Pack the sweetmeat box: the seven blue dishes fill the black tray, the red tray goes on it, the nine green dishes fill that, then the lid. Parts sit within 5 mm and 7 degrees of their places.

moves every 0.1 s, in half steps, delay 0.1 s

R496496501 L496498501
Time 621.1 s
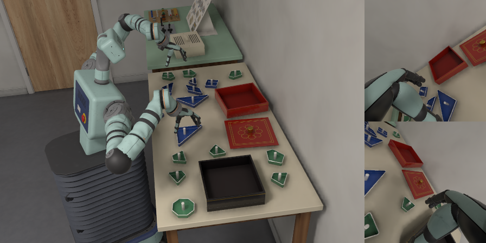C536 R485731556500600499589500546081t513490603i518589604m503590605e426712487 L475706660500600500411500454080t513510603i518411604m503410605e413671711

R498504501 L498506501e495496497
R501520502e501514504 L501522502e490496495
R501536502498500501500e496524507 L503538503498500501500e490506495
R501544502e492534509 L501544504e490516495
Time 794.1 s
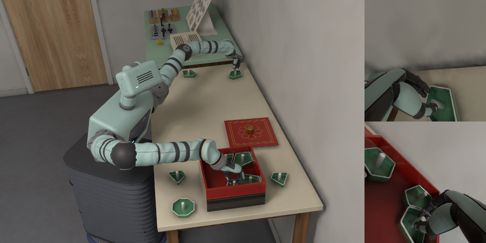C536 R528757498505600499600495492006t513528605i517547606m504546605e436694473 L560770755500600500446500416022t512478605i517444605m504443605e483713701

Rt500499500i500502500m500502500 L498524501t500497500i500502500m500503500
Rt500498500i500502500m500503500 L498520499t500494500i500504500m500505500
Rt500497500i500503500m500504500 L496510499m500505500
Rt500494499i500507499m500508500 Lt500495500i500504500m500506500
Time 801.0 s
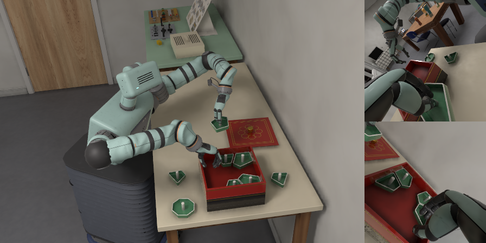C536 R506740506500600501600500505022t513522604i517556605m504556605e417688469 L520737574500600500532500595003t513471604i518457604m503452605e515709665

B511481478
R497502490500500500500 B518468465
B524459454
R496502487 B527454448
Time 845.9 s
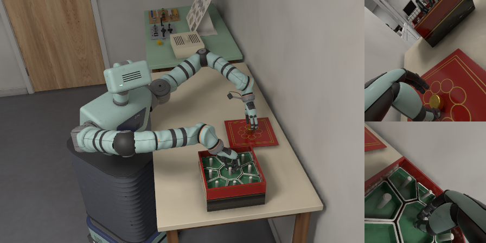C536 R526758519500600500599500484004t513530605i518545606m503549606e432704501 L560771607500600500470500595042t512488605i518433605m504433606e508714686

Rt500498500i500502500m500502500 L496520499t500495500i500505500m500506500
Rt500498500i500503500m500503500 L498510501t500495500i500505500
Rt500495500i500508500m500506500 L498502501t500495500i500505500m500506500
Ri500511499m500505499 Lt500495500i500505500m500506500
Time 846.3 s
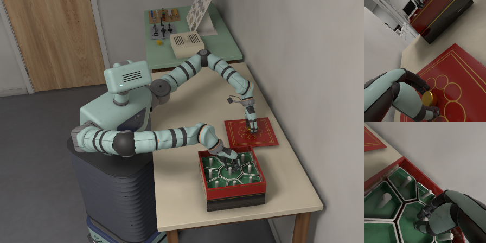C536 R526758519500600500599500484009t513528605i518546606m503551606e432703501 L560776607500600500470500595033t512484605i518438605m504438606e509715685

Ri500507499m500502499 Lt500496500i500505500m500506500
Ri500503500 Lt500495500i500505500m500506500
Lt500501500i500505500m500506500
Li500503500m500501499
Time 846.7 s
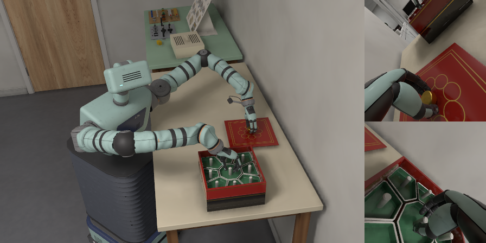C536 R526758519500600500599500484019t513524605i518555605m503556605e432703501 L560776607500600500470500595024t513481605i518443605m504445606e509715685

Lt501490498i500504499m500504498
Lt502480495i500508497m500505497
Lt502475492i499512496m500507497
Lt501480494i499510497
R498494499 L498494499t501484496i499508498m500506498
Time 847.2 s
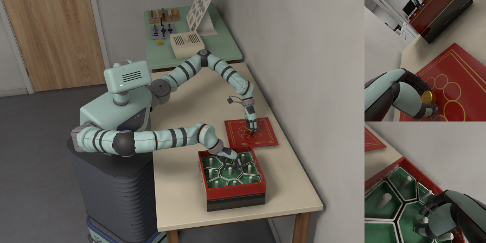C536 R526758519500600500599500484019t513524605i518555605m503555605e432703501 L560777607500600500470500595020t513479604i518445605m503446605e509715685

R498482499e504494507 L498478499498500501500
R496466501t500498500i500502500m500501500 L497460497i500509497
R489448499 L493434492500500500500t501483495i500511496m501507497
R480442495 L489412484t501481494i499512496m501508497
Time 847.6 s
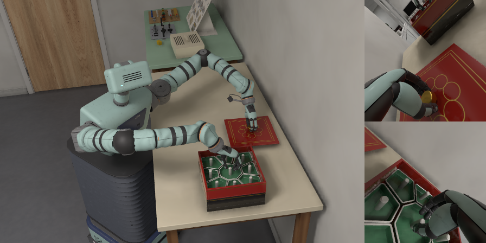C536 R526754519500600500599500484019t513523605i518555605m503555605e432701501 L560773607500600499470501595021t513479605i518445605m503446606e509715686

R459452487500502500500 L485404471t501478493i499513496
R436464475 L481406458500498500500i499512496
R418472468 L479408450
R407476467502502501500 L477410450e524492462
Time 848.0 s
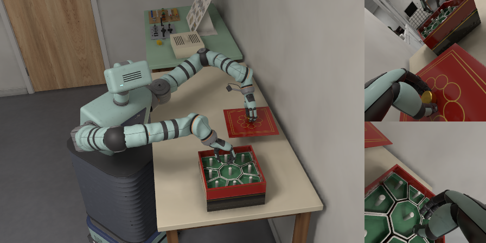C536 R518744516500600499598499483022t513522605i518557605m503556605e423696497 L557754601500600500469500595020t512478605i518445605m503446606e510713683

R405480465 L478420452e524492460
R403482466501502502500e415488466 L477436450e525492455
R402488464e412494469 L473460437500498500500
R405488465 L467478422
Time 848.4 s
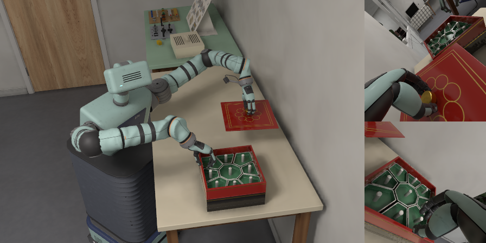C536 R498740508501600500598499481022t513522605i518557605m503556605e404691488 L553738590500600500469500595020t512478605i518445605m503445606e514711676

R409494466501502502500 L462490411500498500500
R421496471 L460492405
R439500478 L460492405499498498500
R456502486 L461494407
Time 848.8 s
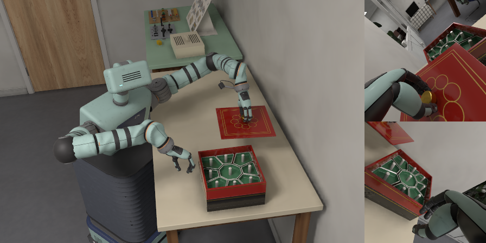C536 R479739501501600500598499480022t513522605i518557605m503556605e385693483 L546735571499600500468499595020t512478605i518445605m503445606e521710661

R475500493 L458496406498498501500
L460498405
L461500407498498499500e502490412
L461500407
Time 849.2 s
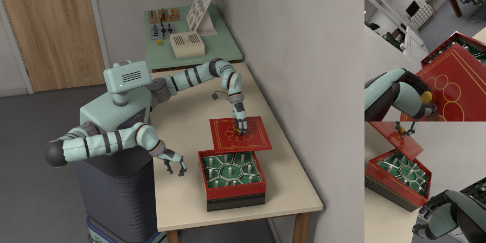C536 R474739498501600500598500480022t513522605i518557605m503556605e379694482 L538735549499600500466499594020t512478605i518445605m503445606e524709643

L461500407498498499500t503479493m500509496
L461502409
L464506421499498498500
L471512436
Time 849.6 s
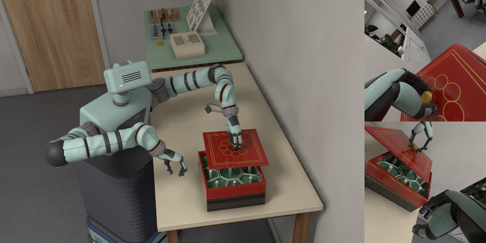C536 R474740498500600500598500480022t513522605i518557605m503556605e379694482 L531736531499600500465500594020t512478604i518445605m503446606e522708623

L482520459
L491524482498500501500
L496514495
hold
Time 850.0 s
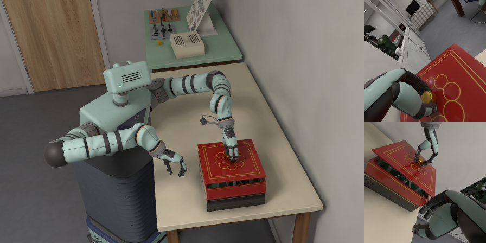C536 R474740498500600500598500480022t513522605i518557605m503556605e379694482 L526741518500600501464499593020t513478604i518445605m503446606e520709613

hold
hold
hold
hold
